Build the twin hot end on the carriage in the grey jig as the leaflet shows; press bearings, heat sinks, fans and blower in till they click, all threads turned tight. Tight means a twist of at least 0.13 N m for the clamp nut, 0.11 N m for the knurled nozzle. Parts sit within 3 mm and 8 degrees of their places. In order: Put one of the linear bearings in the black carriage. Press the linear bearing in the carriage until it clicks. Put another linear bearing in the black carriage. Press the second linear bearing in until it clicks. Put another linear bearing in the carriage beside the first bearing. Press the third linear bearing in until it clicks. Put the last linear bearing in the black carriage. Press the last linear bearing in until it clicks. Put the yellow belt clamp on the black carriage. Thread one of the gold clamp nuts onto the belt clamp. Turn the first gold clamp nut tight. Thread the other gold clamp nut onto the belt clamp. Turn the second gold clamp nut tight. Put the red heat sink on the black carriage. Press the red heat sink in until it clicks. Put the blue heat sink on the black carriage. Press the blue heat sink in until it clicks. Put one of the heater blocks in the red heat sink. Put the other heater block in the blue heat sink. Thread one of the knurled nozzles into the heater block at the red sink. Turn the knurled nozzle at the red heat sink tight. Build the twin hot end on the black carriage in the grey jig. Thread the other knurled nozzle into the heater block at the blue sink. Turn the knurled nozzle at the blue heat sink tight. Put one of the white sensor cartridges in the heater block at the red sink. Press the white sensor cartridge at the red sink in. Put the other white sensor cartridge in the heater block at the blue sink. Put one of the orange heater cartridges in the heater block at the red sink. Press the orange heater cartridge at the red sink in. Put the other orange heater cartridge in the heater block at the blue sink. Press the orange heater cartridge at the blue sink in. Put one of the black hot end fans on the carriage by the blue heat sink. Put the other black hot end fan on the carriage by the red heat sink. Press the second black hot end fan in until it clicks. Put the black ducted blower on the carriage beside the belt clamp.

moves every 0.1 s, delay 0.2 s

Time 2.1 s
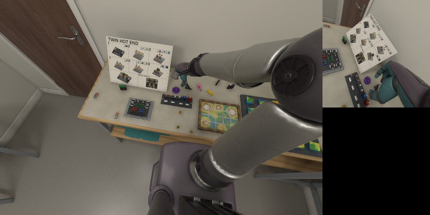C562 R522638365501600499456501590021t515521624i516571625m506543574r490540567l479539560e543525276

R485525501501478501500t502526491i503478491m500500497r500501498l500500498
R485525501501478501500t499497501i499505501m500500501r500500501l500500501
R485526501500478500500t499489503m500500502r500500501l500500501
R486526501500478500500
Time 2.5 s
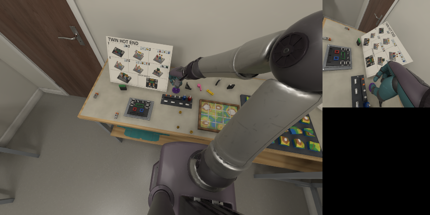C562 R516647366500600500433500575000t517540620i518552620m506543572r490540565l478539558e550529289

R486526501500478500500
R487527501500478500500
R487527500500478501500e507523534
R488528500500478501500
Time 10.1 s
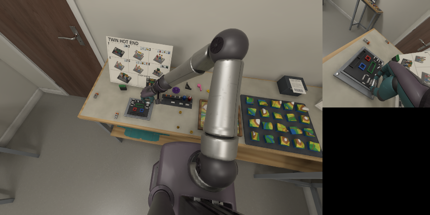C562 R480688360501600499401501515009t515530624i515563625m506545563r490543556l478542551e549563331

Rt500496500i500504500
Rt500496500
Ri500503500
Rm500499505r500499502l500499501
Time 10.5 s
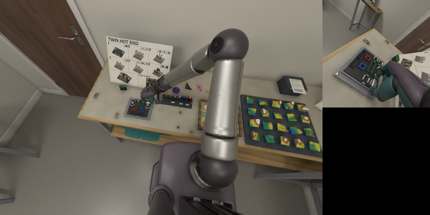C562 R480688360501600499401501515013t515527624i515566626m506545563r490543556l478542551e549563331

Rm500498507r500498506l501498505
Ri500501500m500498508r500499504l500499504
Rm500500505r500499503
R501496499m500501503r500500502l500500502
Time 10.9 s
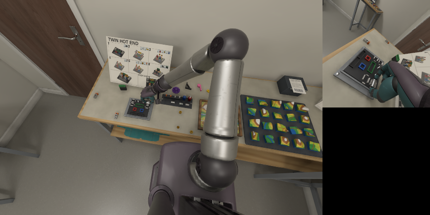C562 R480688360501600499401501515016t515525624i515569626m506543567r490542558l478540553e549563331

R502489499
R507487498m500501502r500500502
R513490497r500500502l501500502
R517496496m500500502r500500502
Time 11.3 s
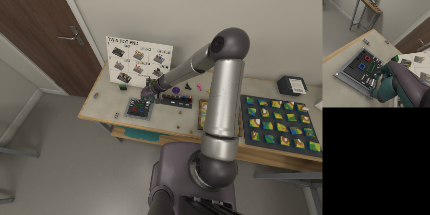C562 R480686360501600500401501515017t515525624i515570626m506543572r490541562l478540557e549562330

R515500497r500500502
R510503497l500500501
R505506497r500499501
R503508498r500499501l500499501
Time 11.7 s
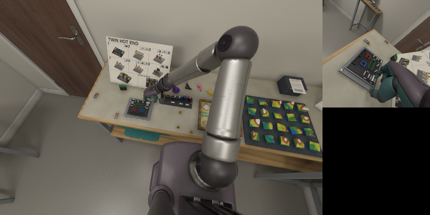C562 R485684359501600500401501515017t515524624i515570626m507543574r490541565l479540559e552560329

R502508498
R502511498
R502514498
R503515498
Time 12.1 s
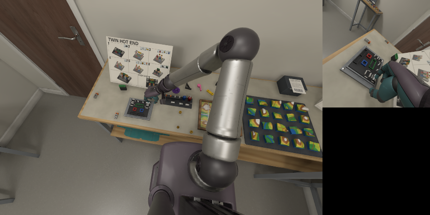C562 R483685362500600500401500517017t515524624i515569625m507543574r490540566l478539560e551561332

hold
Ri500503501
Ri500503502
Ri500504502
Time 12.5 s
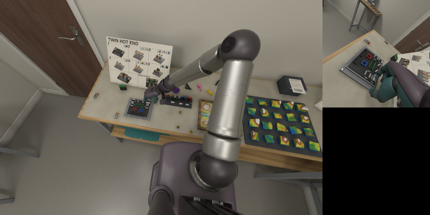C562 R482686363498600500401498517016t515524624i515567624m507543574r490540566l478539560e553563333

hold
R504510498
R503502499i500504502
R505492500i500504502e485485491
R507482501e486478485
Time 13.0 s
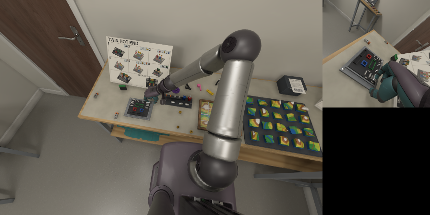C562 R483685362498600500401498517016t515524624i515568624m507543574r490540566l478539560e554563333

R518476501e497475481
R536476501i500498499e512477480
R553484503500501500500i500497499e524484482
R562492505e530491485
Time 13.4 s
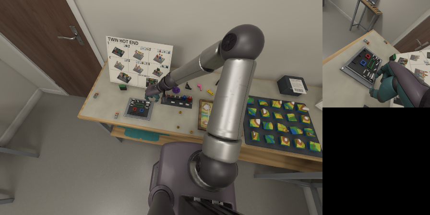C563 R485682357500600500401500517019t515524624i515572626m507543574r490540566l478539560e551558322

R562501505e531499490
R559509504e531506495
R547517503e527513502
R531523502e520518508
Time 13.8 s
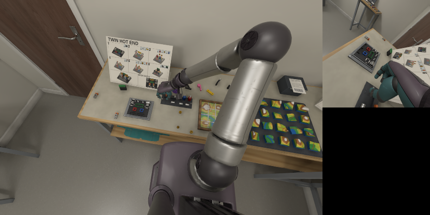C562 R505677364500600500402500518017t515524624i515570626m507543574r490540566l478539560e561552322

R515521500e512517510
R505513499500501500500e505510507
hold
hold
